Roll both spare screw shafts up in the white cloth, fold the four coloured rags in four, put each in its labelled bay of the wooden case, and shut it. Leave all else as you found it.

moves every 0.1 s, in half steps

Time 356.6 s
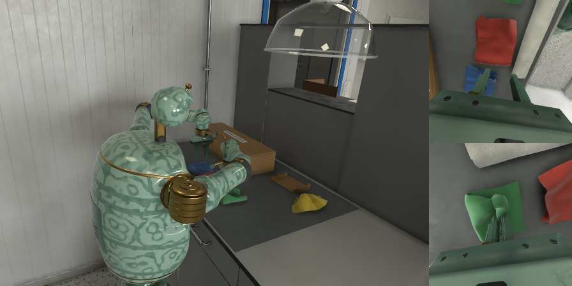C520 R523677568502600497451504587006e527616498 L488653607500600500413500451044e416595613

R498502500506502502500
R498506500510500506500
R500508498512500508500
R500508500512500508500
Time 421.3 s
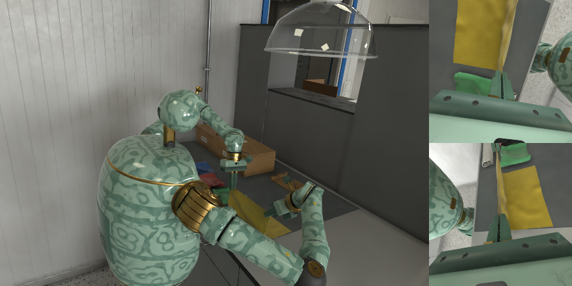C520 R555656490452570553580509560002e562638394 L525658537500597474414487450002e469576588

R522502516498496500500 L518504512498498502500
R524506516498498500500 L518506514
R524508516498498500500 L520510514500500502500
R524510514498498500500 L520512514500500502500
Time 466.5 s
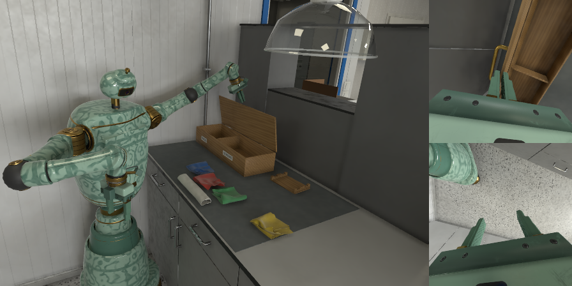C520 R423652471500600500587500451068e353610458 L546597710541590517423544454000e466589698

L462508476492500490500
L468518482490500490500
L476530490490498488500
L486538494490498490500
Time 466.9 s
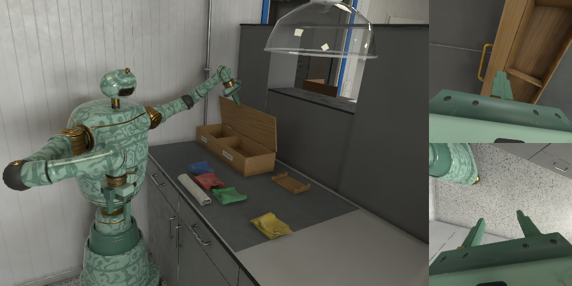C520 R423652471500600500587500451068e353610458 L540602706549586511428548450000e460601706

L498538500492500492500
L506532504496500494500
L508522506
L508514506498500498500
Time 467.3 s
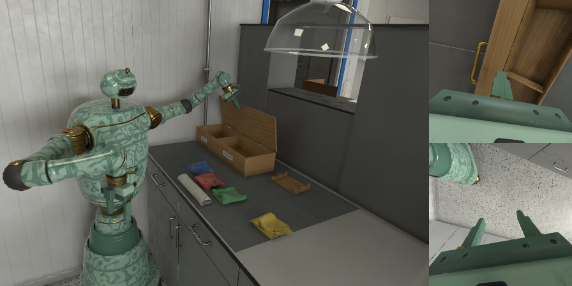C520 R423652471500600500587500451068e353610458 L541608707552585509429549449000e458608708

L504506504
L500502502
hold
hold
L502500502
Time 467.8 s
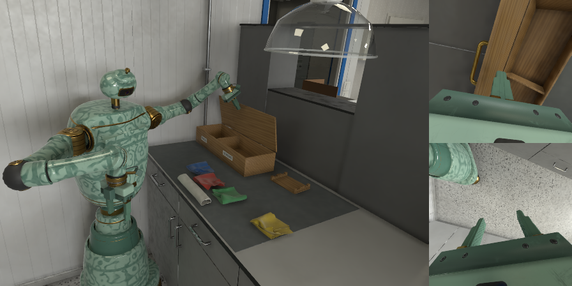C520 R423652471500600500587500451068e353610458 L542609707552585508429549449000e458609708

L506500504
L508498504
L508498506
L508498506
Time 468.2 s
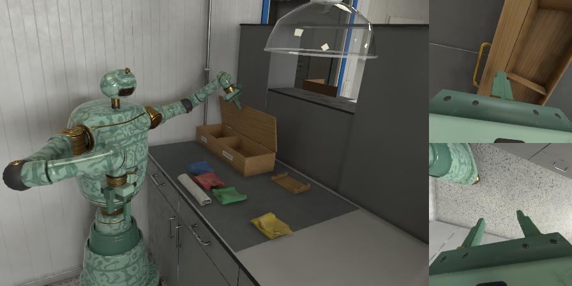C520 R423652471500600500587500451068e353610458 L544609708552585508429549449000e458607708

L508498506502500498500
L510498506
L510500506
L510500506
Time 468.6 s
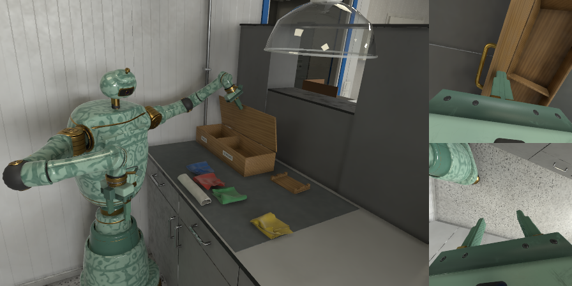C520 R423652471500600500587500451068e353610458 L546609709553584509430550449000e459606707

L508498506500498498500
L508496506
L510496508502500498500
L512496508502500496500
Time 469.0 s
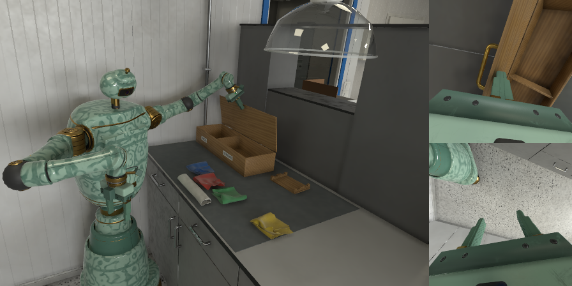C520 R423652471500600500587500451068e353610458 L548609710554584510430550449000e460605707

L510496508
L510496508
L510496508502498498500
L510496508502498496500
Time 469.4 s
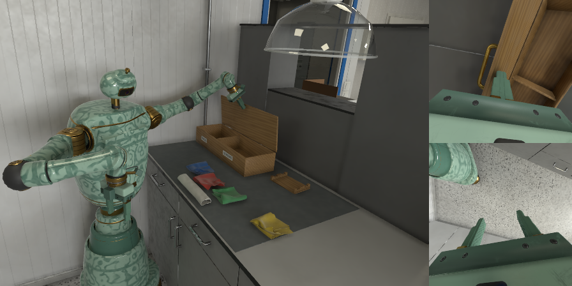C520 R423652471500600500587500451068e353610458 L550608712555583511431552449000e460603706

L510496508
L510496508502500496500
L510496508
L510496508502498498500
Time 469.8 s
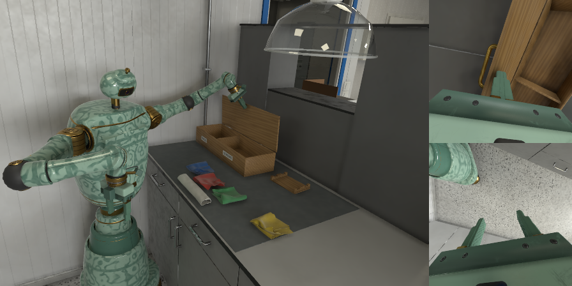C520 R423652471500600500587500451068e353610458 L552608713556582511432553449000e461602706

L510498508502498496500
L510498506
L510498508502500498500
L512498508502500498500
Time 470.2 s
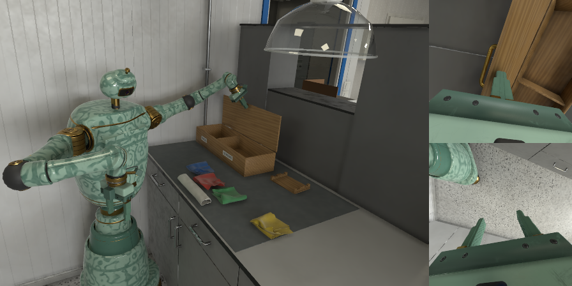C520 R423652471500600500587500451068e353610458 L555608714557581512433555449000e462601705

L510498508502498496500
L510498506502498496500
L510498508
L510500508502500498500
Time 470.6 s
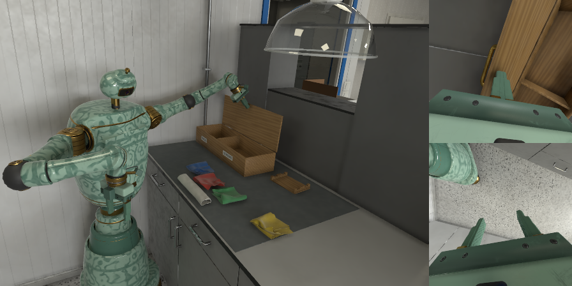C520 R423652471500600500587500451068e353610458 L557608716559580513435556449000e462600704

L510500508502500496500
L510500506502498496500
L508500506e506506498
hold
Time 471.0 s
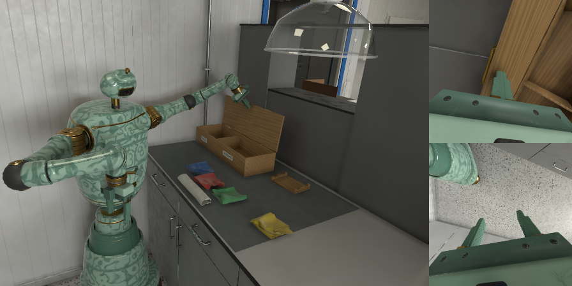C520 R423652471500600500587500451068e353610458 L559608717560579515436558450000e463600704

L502500502
hold
hold
hold
L484498488500502504510
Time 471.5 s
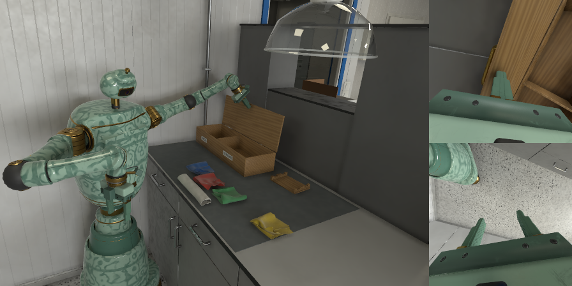C520 R423652471500600500587500451068e353610458 L559608717560579515436558450000e464600703

L464498474498504510500
L446500459494504518500
L435500447492504524507
L431504435494504524500
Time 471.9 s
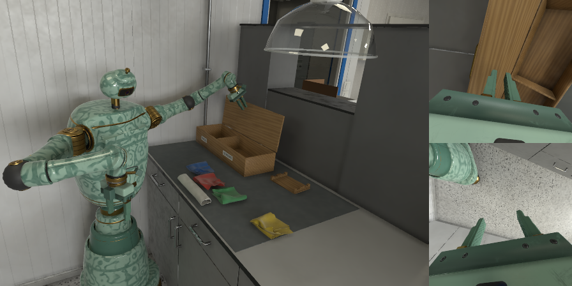C520 R423652471500600500587500451068e353610458 L551608710553584512430551450017e462602705

L431510425496504520507
L435518417496504518500
L439526413494502520507
L445530409494502520500
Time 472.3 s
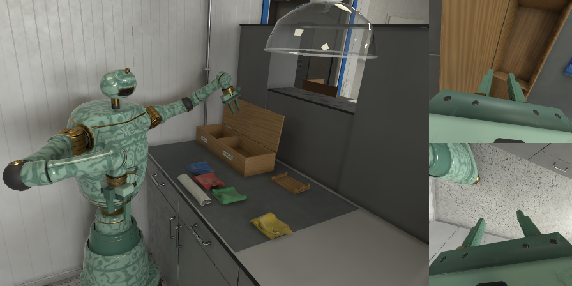C520 R423652471500600500587500451068e353610458 L536611692540591508422538450031e460605707

L447534405494502520506
L449536403496502518500
L451538403496502518507
L453538405494504520500
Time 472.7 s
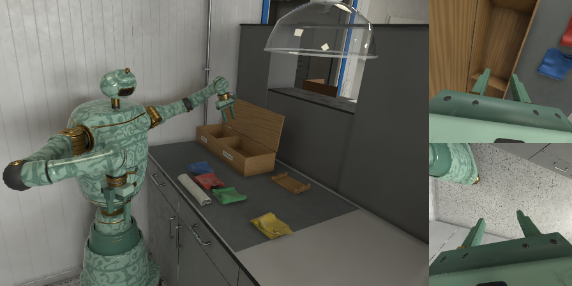C520 R423652471500600500587500451068e353610458 L525619672528596506418527451044e461605706

L453538403494504520504
L453534403496502516500
L453532405496500512504
L455532404496500510500
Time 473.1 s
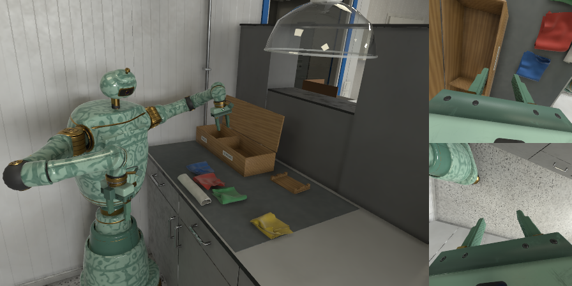C520 R423652471500600500587500451068e353610458 L515626651518598503414517451052e465602702

L457532402496502510503e530478470
L459532400496502508500e536476462
L459532398496500508504e541478452
L461532400498500510500
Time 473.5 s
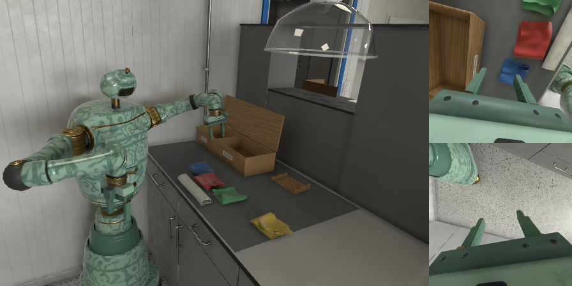C520 R423652471500600500587500451068e353610458 L508633633513599502413512451059e473597694

L463534402498500510504
L461538402496500508500
L459538406496500508503
L459540412496502508500
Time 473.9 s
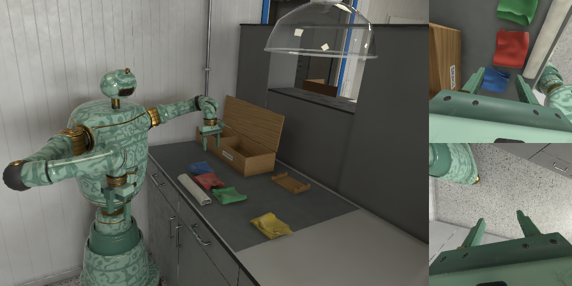C520 R423652471500600500587500451068e353610458 L499641610506600502413506451066e483596680

L459544414496502508500
L459548420498500508500
L459552426498500506500
L459562430
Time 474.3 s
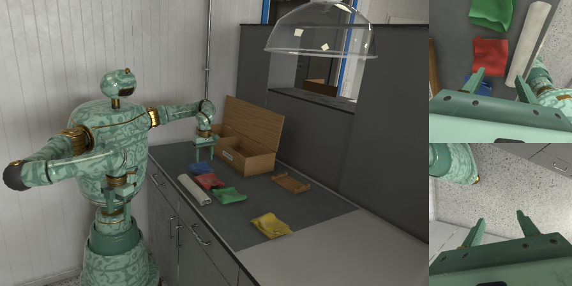C520 R423652471500600500587500451068e353610458 L492650595502600501413502452066e490599665

L459570434498500502503
L463568444
L470558456
L476544470
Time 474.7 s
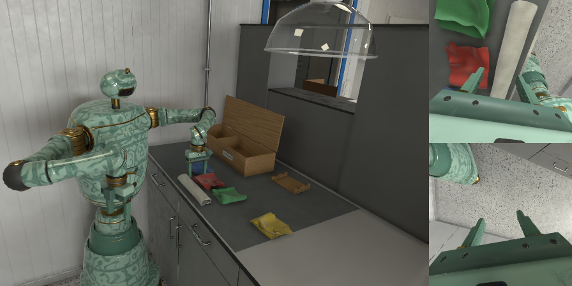C520 R423652470500600500587500451068e353610458 L483665581500600501413501452069e494607652

L484530480
L492516490
hold
hold
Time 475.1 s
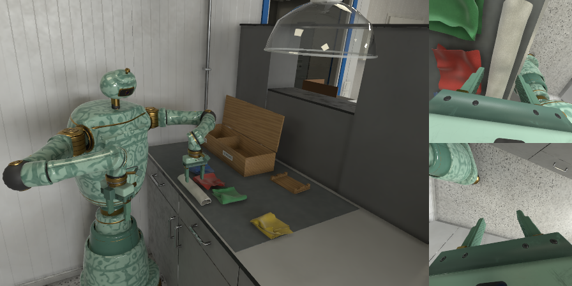C520 R423652471500600500587500451068e353610458 L481669578500600500412501452069e494609649

hold
hold
L498506502
L496514504
L494524506
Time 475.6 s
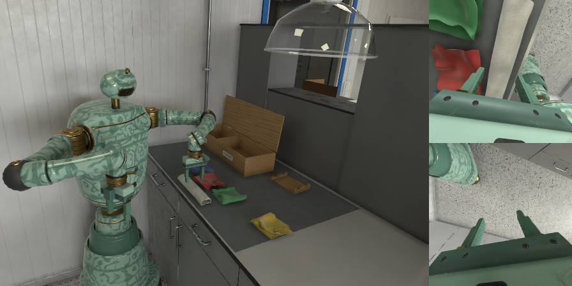C520 R423652470500600500587500451068e353610458 L481670579500600500412500452069e494610650

L496530504
L496536504
L498536502
L498534502
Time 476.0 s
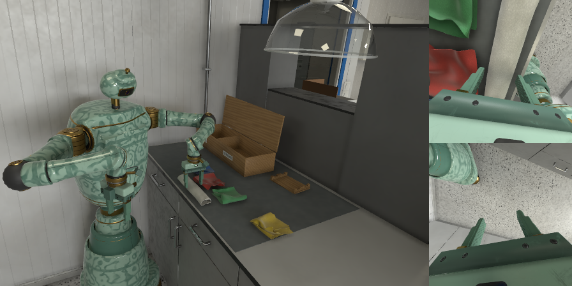C520 R423652471500600500587500451068e353610458 L480678579500600500412500452069e494615650

L500528500
L500520500
L500512500
L500506502
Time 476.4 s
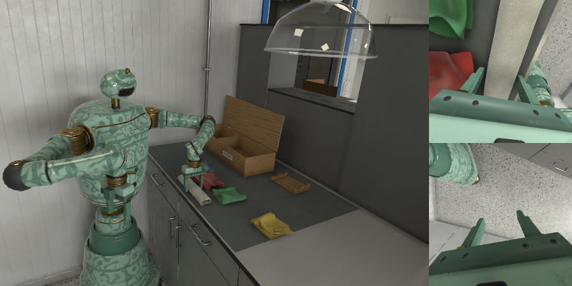C520 R423652471500600500587500451068e353610458 L480683579500600500412500452069e494617649

hold
L498500500
hold
L498498500500498500476
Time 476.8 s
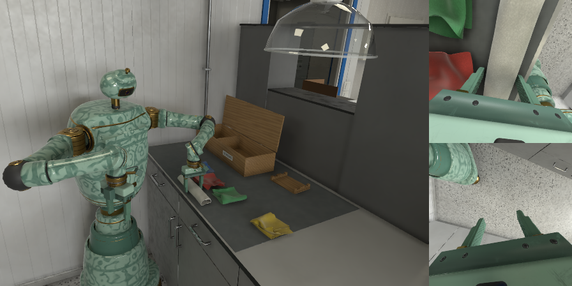C520 R423652471500600500587500451068e353610458 L480683579500600500412500452069e494617649

hold
hold
hold
L500500502500500500490
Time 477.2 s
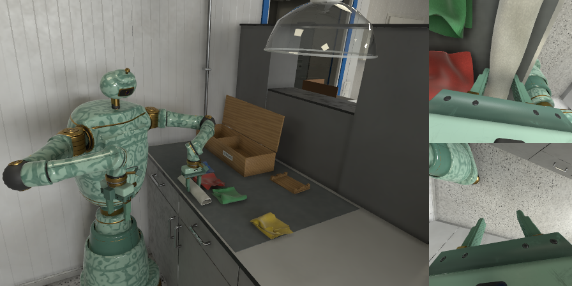C520 R423652471500600500587500451068e353610458 L480683579500600500413500451047e494617649

L500500502500500500490
L500500502500500500490
hold
hold
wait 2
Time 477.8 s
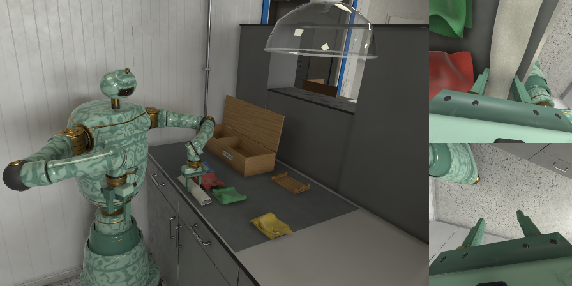C520 R423652470500600500587500451068e353610458 L480683579500600500413500451046e494617650

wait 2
L500498500
L500494500
L502490502
L502486502
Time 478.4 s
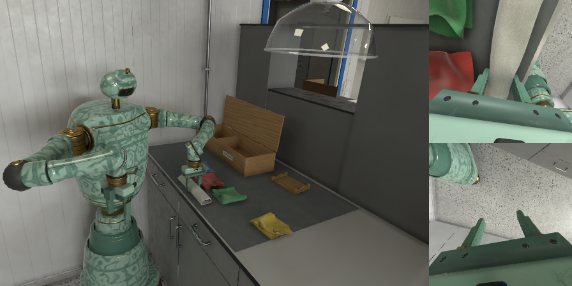C520 R423652470500600500587500451068e353610458 L480683579500600500413500451046e494617650

L500482500
L500480498
L500480498
L498482500
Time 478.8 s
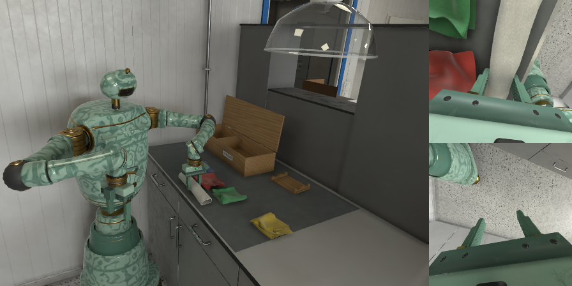C520 R423652470500600500587500451068e353610458 L481681579500600500413500451046e494616650

L498480500
L498482500
hold
hold
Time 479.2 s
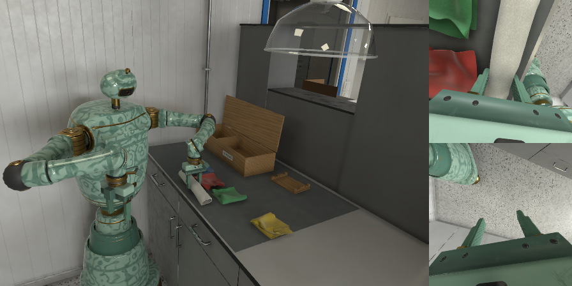C520 R423652470500600500587500451068e353610458 L481679579500600500413500451046e494615650

hold
hold
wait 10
L500492502498500500500
L498494502
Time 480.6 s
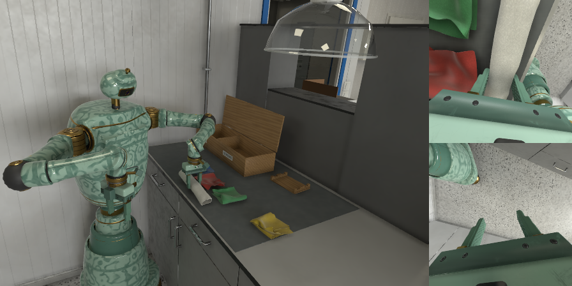C520 R423652470500600500587500451068e353610458 L481679579500600500413500451046e494615650

L498498500
L498504500
L498506500
L498506502
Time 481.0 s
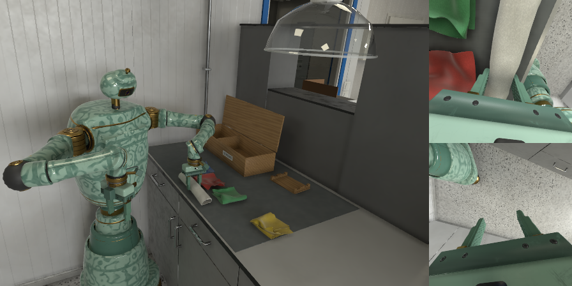C520 R423652470500600500587500451068e353610458 L481681579500600500413500451046e494616650

L498504502
L498504500
L498500500
L498498500500502500500
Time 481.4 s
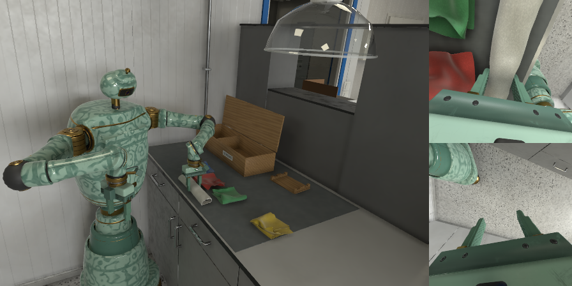C520 R423652471500600500587500451068e353610458 L481683580500600500413500451046e494617650

hold
hold
L496498500
L496504500500498502514
L496506500
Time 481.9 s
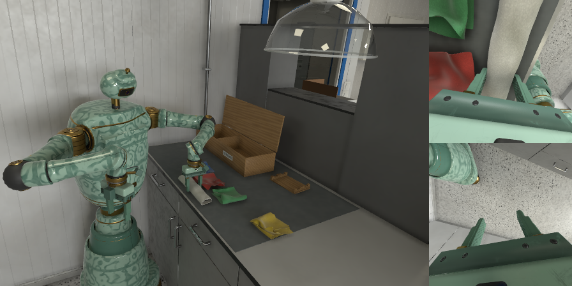C520 R423652471500600500587500451068e353610458 L481683579500600500413500451060e494617650

L496504500
hold
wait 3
L502500496
L504500492500500500503
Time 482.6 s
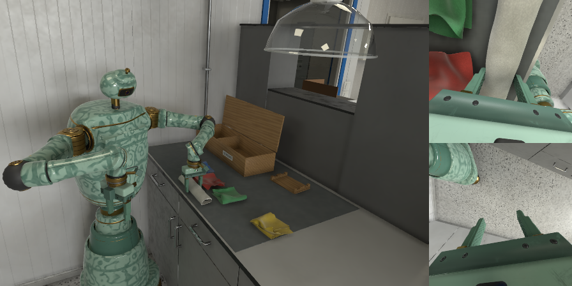C520 R423652471500600500587500451068e353610458 L480684579500600500413500451060e494618650

L506498490
L506498490
hold
hold
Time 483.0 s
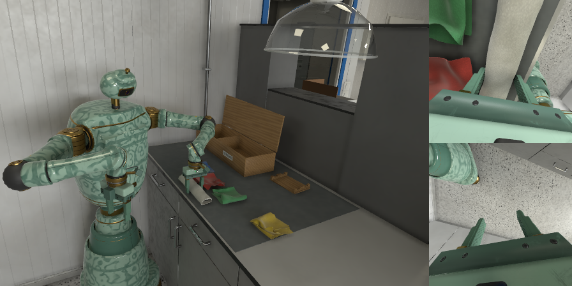C520 R423652470500600500587500451068e353610458 L482684577500600500413500451063e494618648

hold
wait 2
L500498500500500500468
hold
hold
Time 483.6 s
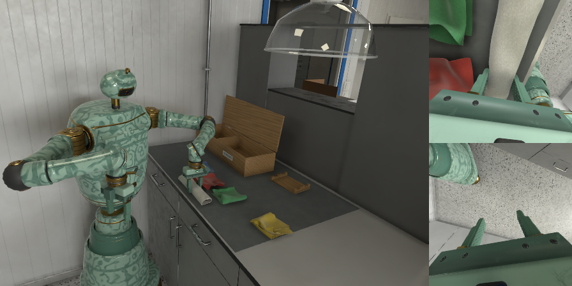C520 R423652471500600500587500451068e353610458 L482684577500600500413500451046e494618648

hold
L498500500500500500490
L498500500500500500490
L498498500500500500490
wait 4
L498496500
L498492500
L498486500
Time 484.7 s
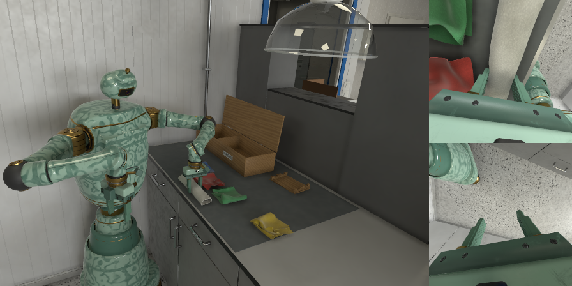C520 R423652471500600500587500451068e353610458 L482683577500600500413500451046e494618648

L498480500
L498474500
L498472500
L500474500
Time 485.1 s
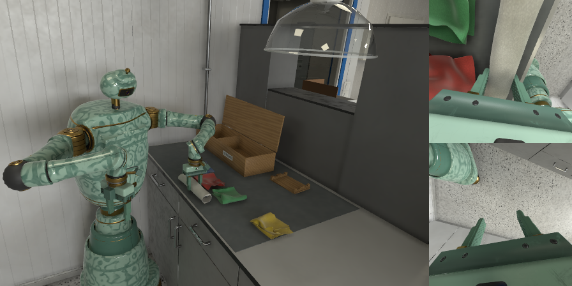C520 R423652470500600500587500451068e353610458 L482680577500600500413500451046e494616648

L500472500
L498476500
L498482500
hold
